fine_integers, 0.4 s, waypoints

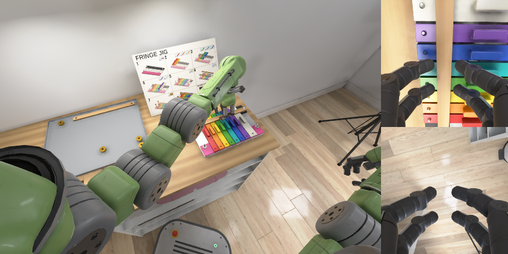R 423 -485 118, 0 0 -100, 91 42 0, 18, tips 18 -17 147, 18 17 146, -18 17 146, -18 -17 146. L 650 -10 60, 0 -1 -100, -81 -59 0, 25, tips 18 20 147, 18 -21 147, -18 -21 147, -18 20 147. Base. Camera 106 15 659, 58 14 -81, 24 -97 0
42295,-48510,11758,-16831,-26482,50,1811,1842,-1711,14655,1842,1700,14632,-1842,1700,14632,-1842,-1699,14637,65018,-992,6007,27998,-14169,106,2507,1837,2028,14662,1842,-2079,14694,-1842,-2053,14694,-1842,2026,14678,0,0,0

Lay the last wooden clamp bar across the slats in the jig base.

42288,-48502,11750,-16831,-26480,56,1816,1842,-1709,14660,1842,1732,14643,-1842,1732,14643,-1842,-1731,14647,63517,4755,8782,28024,-14196,47,2715,1837,2164,14657,1842,-2131,14692,-1842,-2106,14692,-1842,2168,14675,-1,-3,2
